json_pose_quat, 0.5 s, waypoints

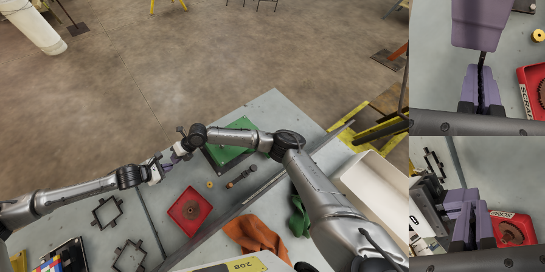R 410 89 154, -24 66 -71, 24 -67 -71, 4. L 384 128 122, 24 -67 -71, -94 -34 0, 4. Base. Camera 220 -11 753, 42 -8 -90, -18 -98 0
{"right": {"position": [0.410, 0.089, 0.154], "rotation": [0.376, -0.910, -0.160, 0.066], "gripper": 0.004}, "left": {"position": [0.384, 0.128, 0.122], "rotation": [0.220, 0.756, -0.531, 0.314], "gripper": 0.004}, "base": [0.000, 0.000, 0.000]}

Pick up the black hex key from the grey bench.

{"right": {"gripper": 0.000}, "left": {"gripper": 0.024}}
